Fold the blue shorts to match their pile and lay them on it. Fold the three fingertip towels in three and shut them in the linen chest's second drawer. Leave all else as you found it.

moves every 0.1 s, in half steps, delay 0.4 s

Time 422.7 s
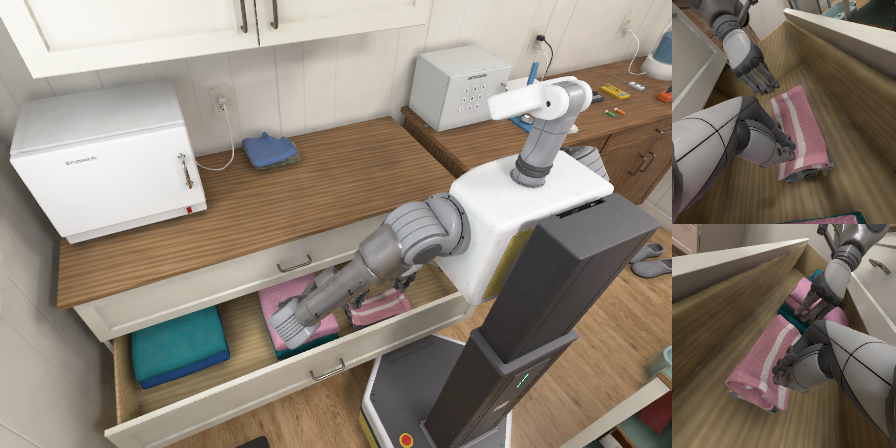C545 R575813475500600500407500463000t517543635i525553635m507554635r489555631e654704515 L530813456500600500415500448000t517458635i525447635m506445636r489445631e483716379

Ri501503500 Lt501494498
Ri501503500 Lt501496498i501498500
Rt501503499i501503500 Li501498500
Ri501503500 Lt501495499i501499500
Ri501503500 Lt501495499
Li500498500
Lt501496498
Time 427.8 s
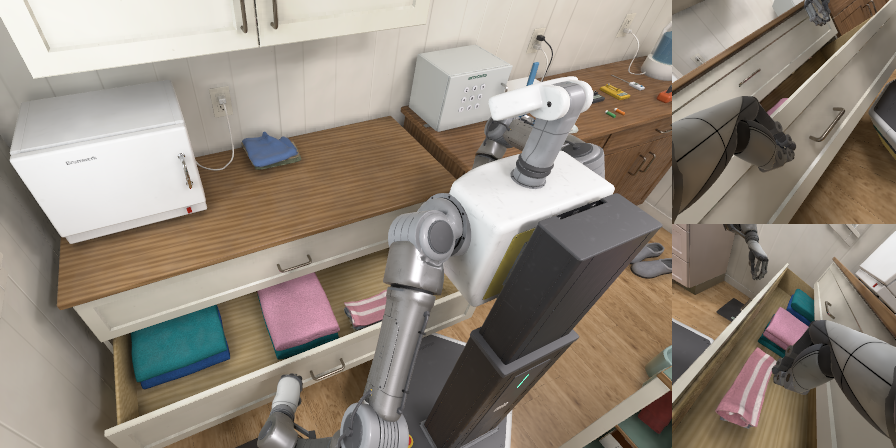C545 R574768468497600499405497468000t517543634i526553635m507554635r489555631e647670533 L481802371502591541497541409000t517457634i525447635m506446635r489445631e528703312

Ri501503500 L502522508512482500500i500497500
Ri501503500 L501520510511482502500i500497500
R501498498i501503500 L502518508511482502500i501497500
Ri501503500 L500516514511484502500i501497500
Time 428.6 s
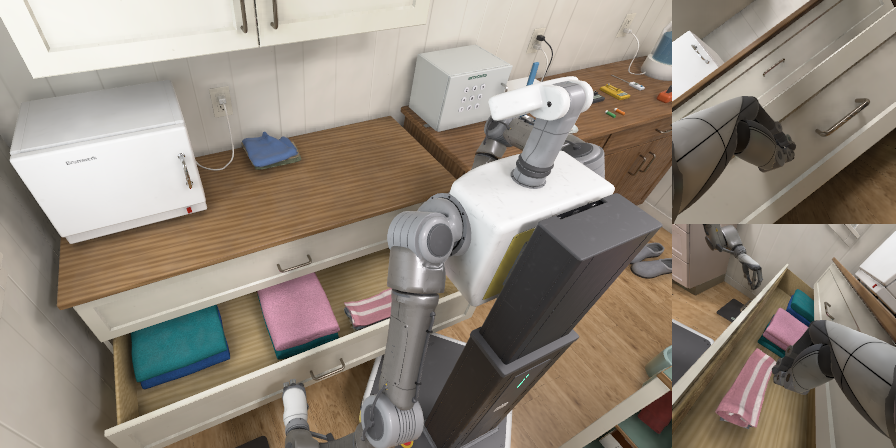C545 R574767468497600499405497468000t517543634i526553635m507554635r489555631e646669533 L481812375488582556519557420000t517457634i525447635m506446635r489445631e538717323

Ri501503500 L499502509i501497500
Ri501503500 L501500503502498501500i501497500
Ri501503500 Li500497500
Ri501503500 Li500497500
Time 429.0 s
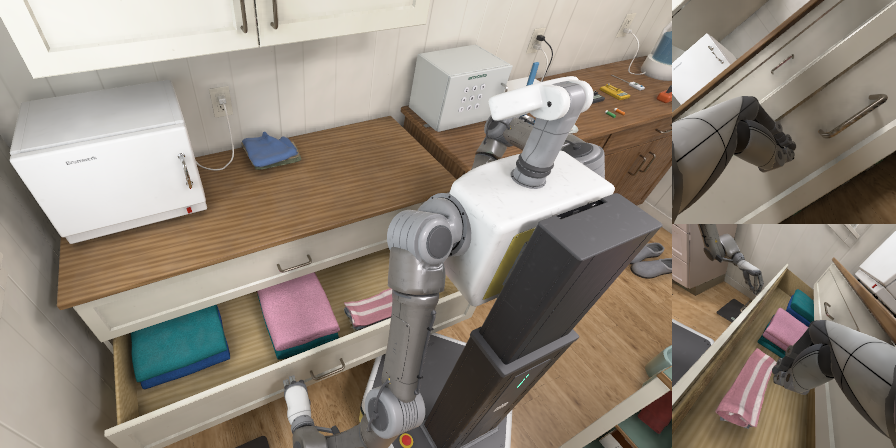C545 R574766468497600499405497468000t517543634i525553635m507554635r489555631e646669533 L480815380479577560526564428000t517457634i526447635m506446635r489445631e541724331

Ri501503500 Li501497500
Ri501503500 Li501497500
Ri501503500 Li501497500
Ri500503500 Li501497500
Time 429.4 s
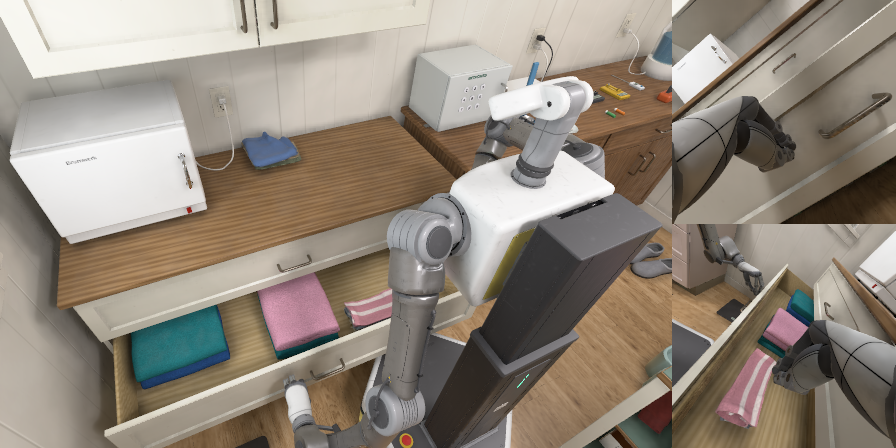C545 R574766468497600499405497468000t517543634i526553635m507554635r489555631e646669533 L479816381478576561526565428000t517457634i525447635m506446635r489445631e541724332

Ri500503500 Li501497500
Ri501503500 Li501497500
Ri501503500 Li501497500
Ri501503500 Li500497500
Ri501503500 Li500497500
Ri501503500 L500498504i501497500
Ri501503500 L494498513i501497500
Ri501503500 L493498519i501497500
Ri501503500 L494498517i501497500
Ri500503500 L493498515i501497500
Ri500503500 L492498516i501497500
Ri501503500 L492498521i501497500
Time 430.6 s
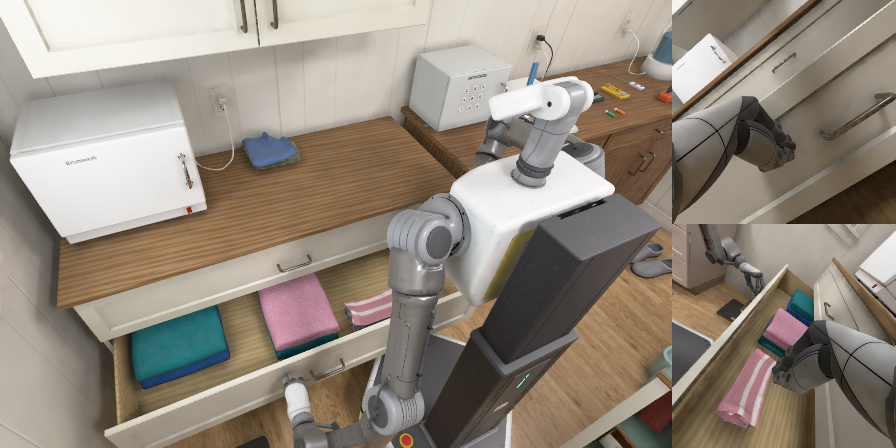C545 R574766468497600499405497468000t517543634i526553635m507554635r489555631e646669533 L478815383478576561526565428000t517457634i525447635m506446635r489445631e541725333

Ri501503500 L487500527i501497500
Ri501503500 L485500535i500497500
Ri501503500 L481500540i500497500
Ri501503500 L479500544i500497500
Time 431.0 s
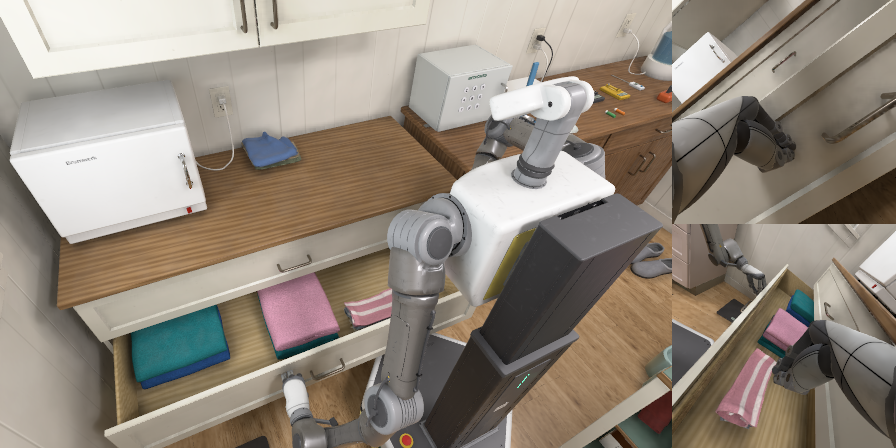C545 R574766468497600499405497468000t517543634i525553635m507554635r489555631e646669533 L477815385478576561526565428000t517458634i526447635m506451632r489447630e541725333

Ri501503500 L476500549i501497500
Ri501503500 L475500550i501497500
Ri501503500 L476500553i501497500
Ri500503500 L476500553i501497500
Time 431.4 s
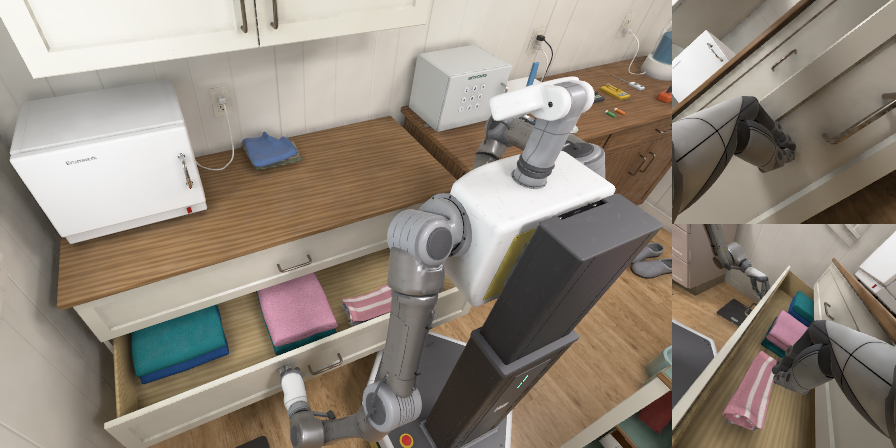C545 R574766468497600499405497468000t517543634i526553635m507554635r489555631e646669533 L475815392478576561526565429000t517458634i525447635m506452632r489447630e540726335

Ri500503500 L474500552i501497500
Ri501503500 L474500552i501497500
Ri501503500 L474500552i500497500
Ri501503500 L476500553i500497500
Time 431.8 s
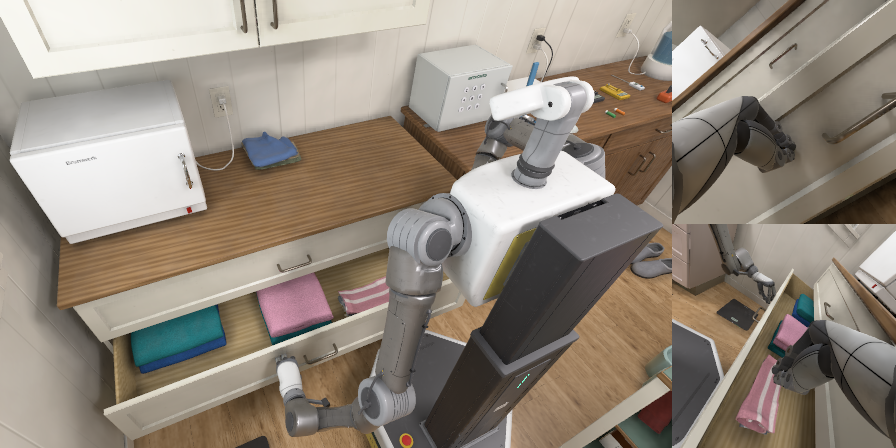C545 R574766468497600499405497468000t517543634i526553635m507554635r489555631e646669533 L470815401478576561526565429000t517458634i525447635m506452632r489447630e537728339

Ri501503500 L476500553i501497500
Ri501503500 L477498552i501498500
Ri501503500 L475498550
Ri501503500 L475498550
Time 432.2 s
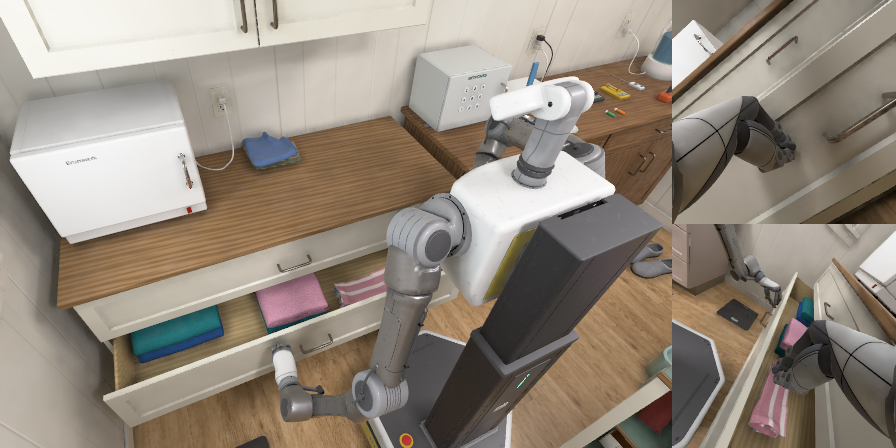C545 R574766468497600499405497468000t517543634i526553635m507554635r489555631e646669533 L466815410478576561526565429000t517458634i525447635m506452632r489447630e534730343

Ri500503500 L474500552
Ri500503500 L474498552
Ri501503500 L474498552
Ri501503500 L474498552
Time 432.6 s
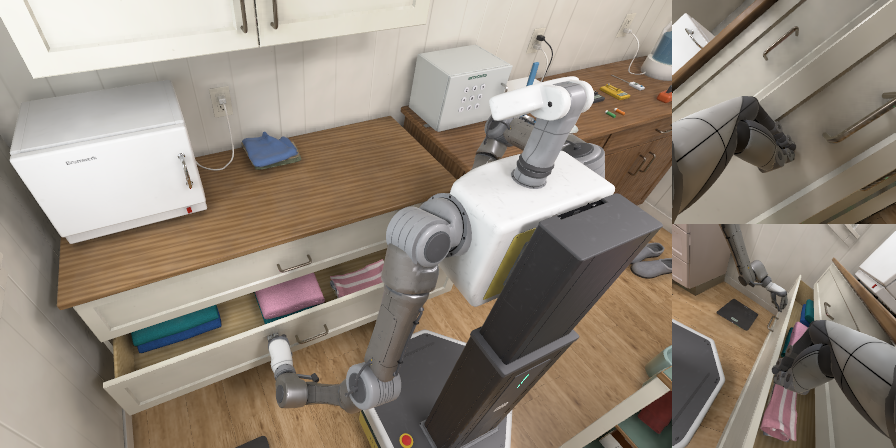C545 R574766468497600499405497468000t517543634i526553635m507554635r489555631e646669533 L462815419478576561526565429000t517458634i525448635m506452632r489447630e531731348

Ri501503500 L475498550
Ri501503500 L477498552
Ri501503500 L477498552
Ri501503500 L475498550
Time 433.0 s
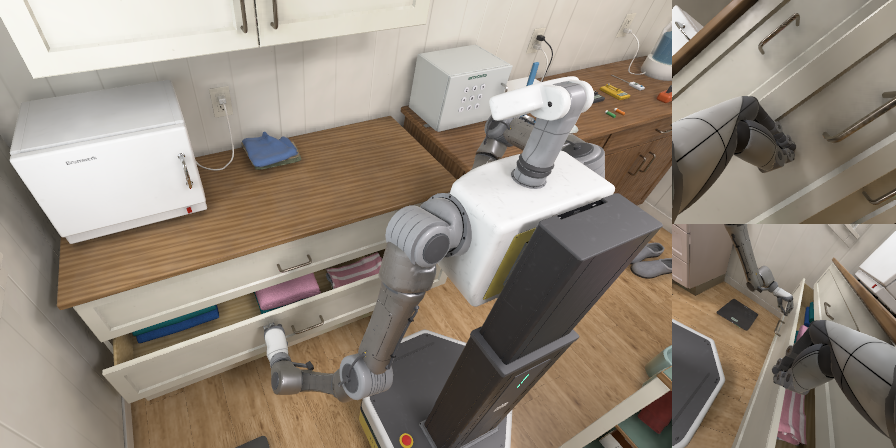C545 R574766468497600499405497468000t517543634i526553635m507554635r489555631e646669533 L457815430478576561526565428000t517458634i525448635m506452632r489448630e526733356

Ri501503500 L476498549
Ri501503500 L479498544i500497500
Ri500503500 L481498538i500497500
Ri500503500 L483498534i501497500
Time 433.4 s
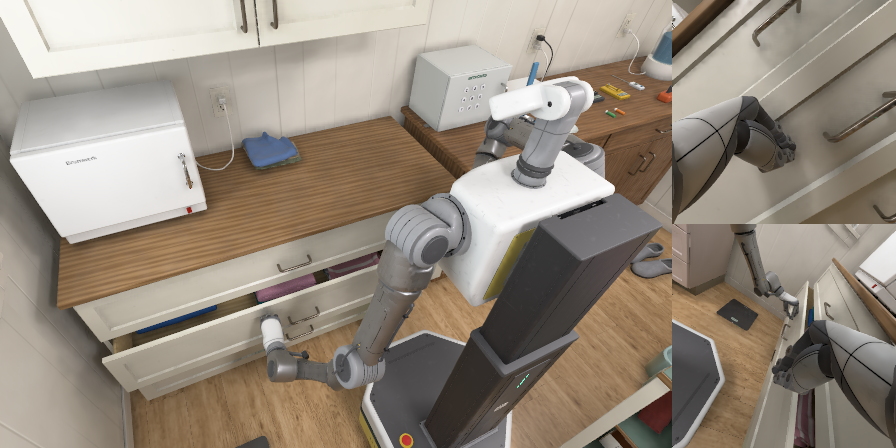C545 R574766468497600499405497468000t517543634i526553635m507554635r489555631e646669533 L454815438478576561526565429000t517458634i525448635m506452632r489448630e523734361

Ri501503500 L485498531i501498500
Ri501503500 L484498528
Ri501503500 L487498525
Ri501503500 L489498521
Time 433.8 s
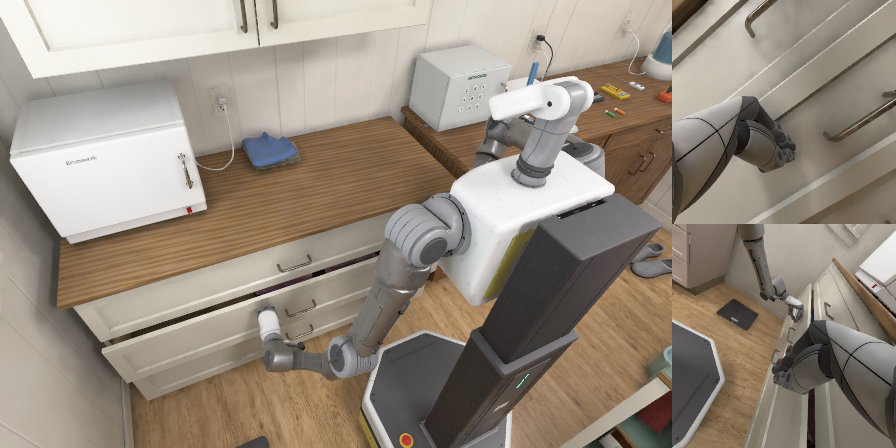C545 R574766468497600499405497468000t517543634i525553635m507554635r489555631e646669533 L450815445478576561526565429000t517458634i525448635m506452632r489447630e520735367

Ri501503500 L490498520
Ri501503500 L492498516
Ri501503500
Ri500503500
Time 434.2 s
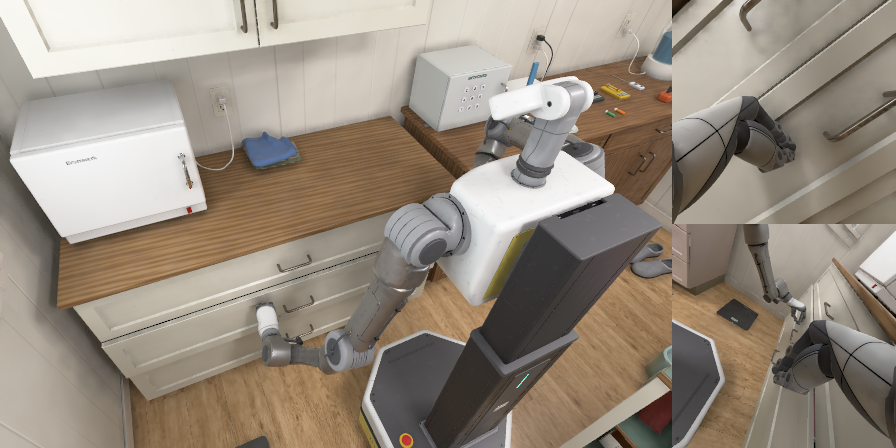C545 R574766468497600499405497468000t517543634i526553635m507554635r489555631e646669533 L448815449478576561526565429000t517458634i525448635m506452632r489447630e517735372

Ri500503500
Ri501503500
Rt501503499i501503500
Ri501503500
Ri501503500
Ri501503500 L495498508
Ri501503500 L492498512m500494503
Ri500503500 L492498516
Ri500503500 L491498518
Ri501503500 L492498516
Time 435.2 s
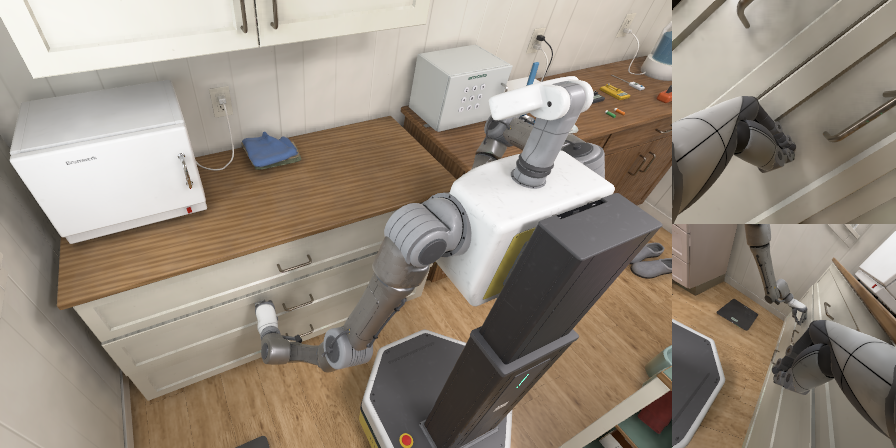C545 R574766468497600499405497468000t517543634i526553635m507554635r489555631e646669533 L448815451478576561526565429000t517458634i525448635m506452632r489447630e517735373

Ri501503500 L491498513
Ri501503500 L491498513i500497500
Ri501503500 L491498513i500497500
Ri501503500 Li501497500
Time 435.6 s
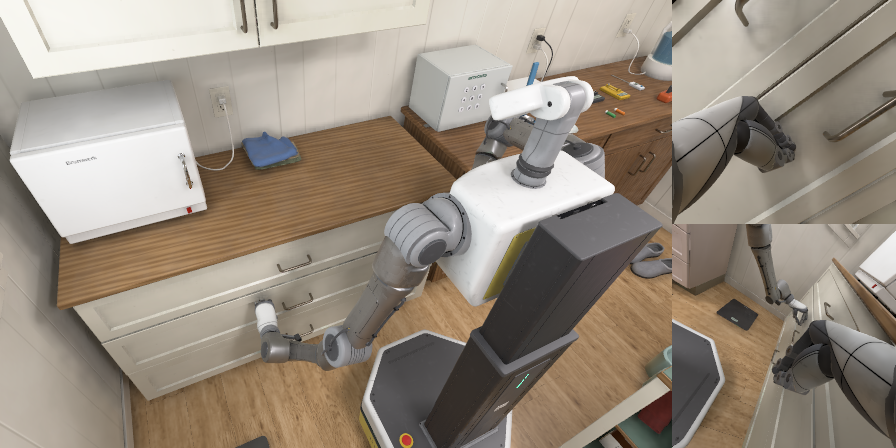C545 R574766468497600499405497468000t517543634i525553635m507554635r489555631e646669533 L447815452478576561526565429000t517458634i525448635m506452632r489447630e516735375

Ri501503500 Li501497500
Ri501503500 Lt501496498i501497500
Ri500503500 L492498512i501497500
Ri500503500 Li501497500
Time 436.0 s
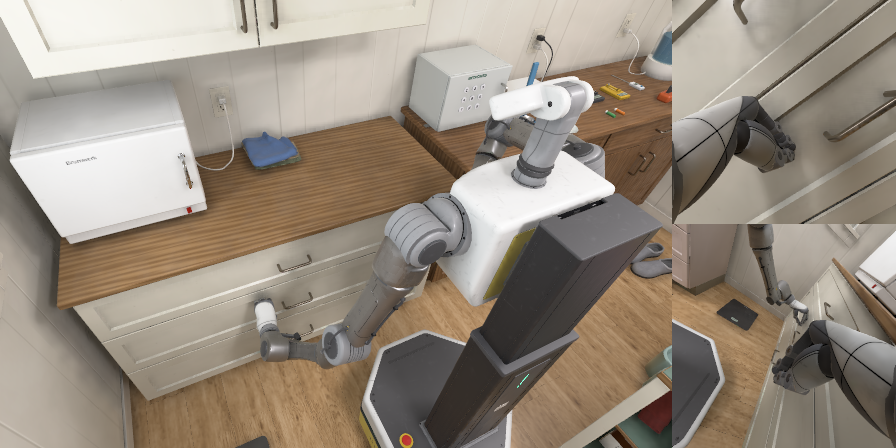C545 R574766468497600499405497468000t517543634i526553635m507554635r489555631e646669533 L447815453477576561526565429000t517459634i525448635m506453632r489448630e516735375

Ri501503500 Li501497500
Ri501503500 Li500497500
R501498498t500498499i502510502m500505500r500505501 L498496503t500501500i502490502m500488504r500493502
R502498497t497482501i504525504m500520502r500520502 L505496489t497517501i504478503m500472506r499481503
R503496495t495470500i503535501m500531501r500532501 L512494474t495532500i502465502m500460505r500468503
R504496493t495468500i501533499m500530500r500525499 L517490466t495531500i500470500m500459504r500468501
R504496493t497480499i499519498 L519486462t497519499i498475497m500468500r500481499
R505496496i497509498m500508499r500508499 L520488458498502499500i498487497m501479498r500489498
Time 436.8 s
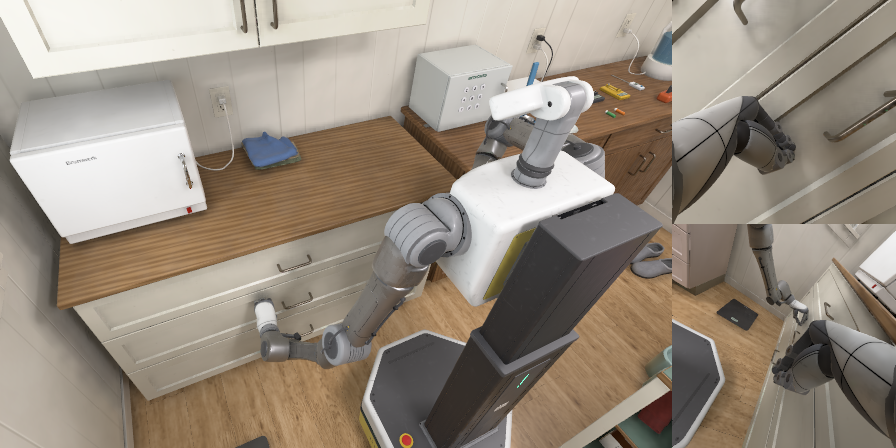C545 R574766468497600499405497468000t517542634i526556636m507557635r489558632e646669533 L447816452478576561526565429000t517460633i525445636m506450632r489446630e516735374

R505496496t500498500i498502499 L522488455497500498500t500501500i499496498m501494498e525494454
R505496496 L523486453496500500500t500499500i499501500m500502500e527494451
R506496494t500501500 L523484453496500500500m500505501e524490447
R506496494i499499500 L522482455494500498500i500502500e523488446
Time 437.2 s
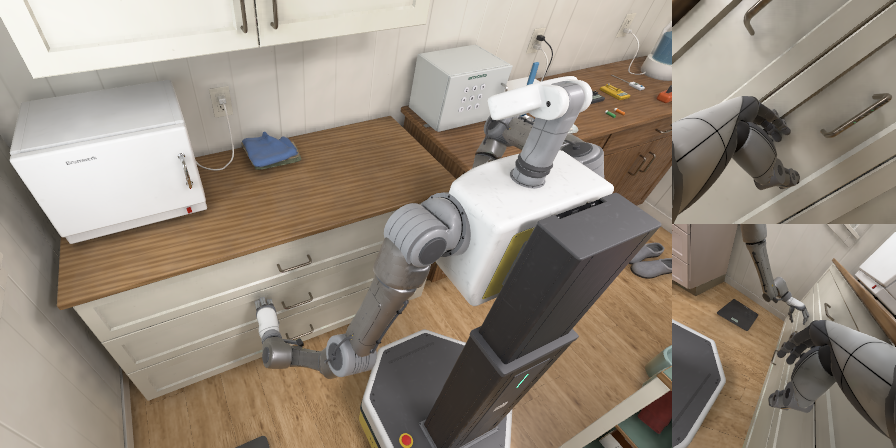C545 R574766467497600499405497468063t512511634i528591637m507588636r489586632e646669533 L450814446478576561526565428064t512491634i526411637m506410636r489413632e520735367

R505494496t500501500 L522480455495500497500t500499500i500501500m500502500
R505494496t500501500i500499499 L521478456497502498500
R507496497t500502500i500499499 L521478459497502498500
R506498499t500501500 L519480462497500498500t500499500
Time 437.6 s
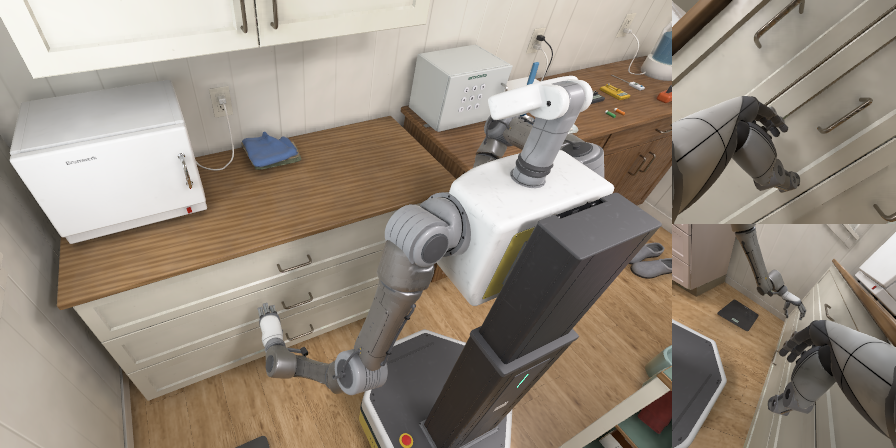C545 R575765466497600499405497468067t512509634i526593636m507591635r489591632e646669533 L455811434479579557527561426068t512491634i525408635m506407635r489408631e527732352

R506498499 L517480466
R504496498 L515480469497500501500
R504496498 L511486479
hold
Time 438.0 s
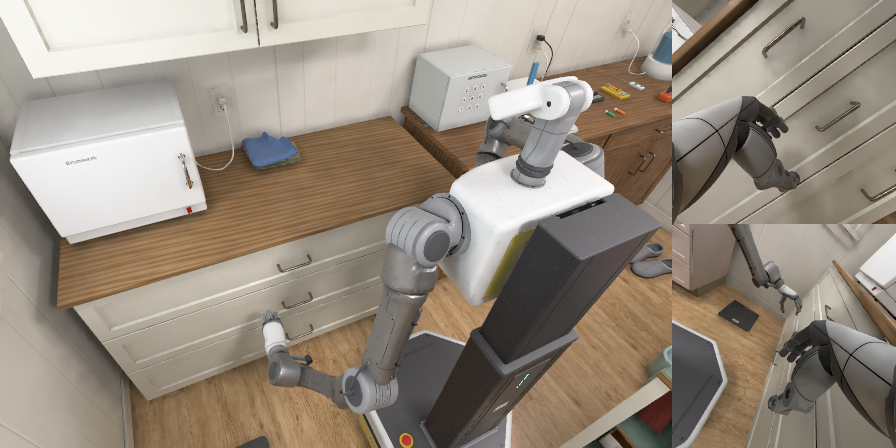C545 R576764466497600499405497468065t512510634i525591635m507591635r489591632e647668533 L459807425481582554528558423066t512491634i525408635m506408635r489408631e530728341

hold
L500498500
hold
hold
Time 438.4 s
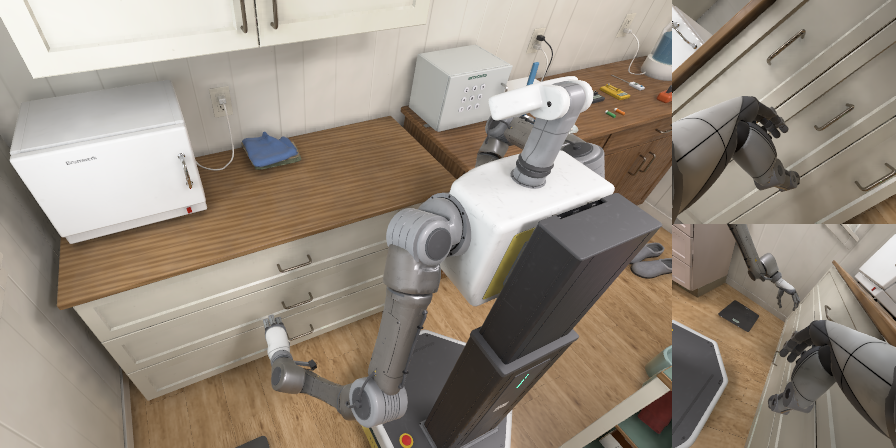C545 R577764465497600499405497468064t512510634i525591635m507591635r489591632e647668533 L462804419481583553528556422066t512490634i525408635m506408635r489408631e533725336

hold
hold
hold
hold
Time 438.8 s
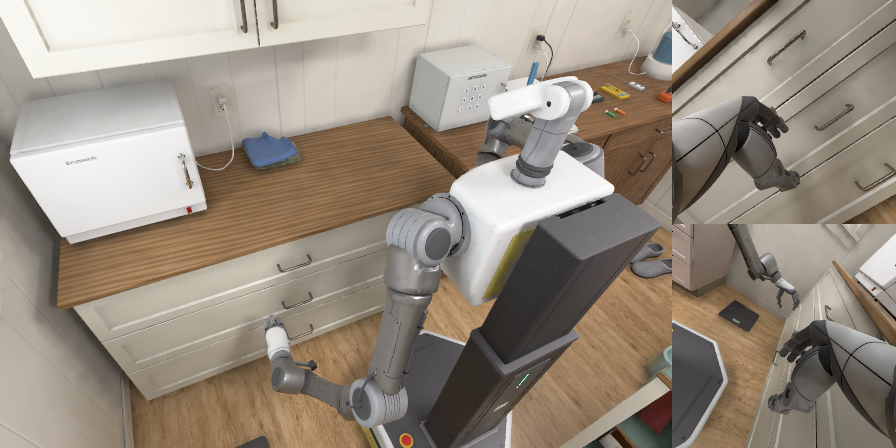C545 R577764465497600499405497468064t512510634i525591635m507591635r489591632e647668533 L462804419481583553528556422066t512490634i525408635m506408635r489408631e533725336

hold
hold
hold
hold
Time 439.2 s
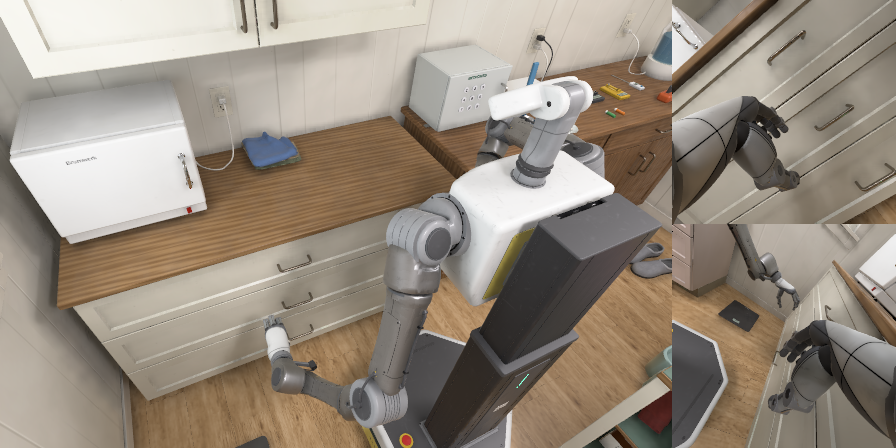C545 R577764465497600499405497468064t512510634i525591635m507591635r489591632e647668533 L462804419481583553528556422066t512490634i525408635m506408635r489408631e533725336

hold
hold
hold
hold
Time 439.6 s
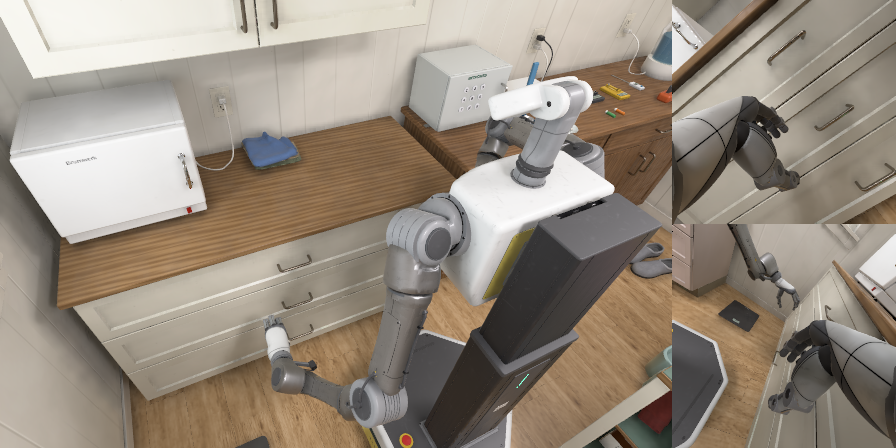C545 R577764465497600499405497468064t512510634i525591635m507591635r489591632e647668533 L462804419481583553528556422066t512490634i525408635m506408635r489408631e533725336

done
